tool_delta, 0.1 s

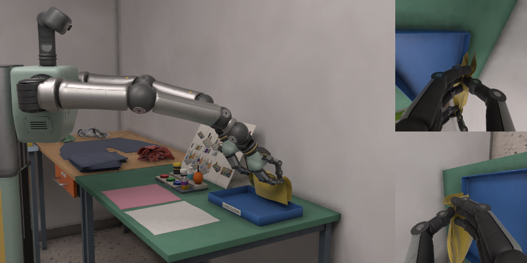R 282 445 1566, 62 77 14, -65 60 -45, 0, tips 0 -20 142, 23 -9 142, 0 -2 145, -23 -9 142. L 195 448 1729, 51 85 -8, 75 -41 52, 0, tips 0 12 142, 23 10 142, 0 -5 148, -23 0 144. Base. Camera 566, 0 17 99, 100 0 0

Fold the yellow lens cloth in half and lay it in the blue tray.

R501511494496498500500t500511495i500500499m500491496r500498498 L502489497501501500501t500486493i500500500m500516493r500504498 B500500500
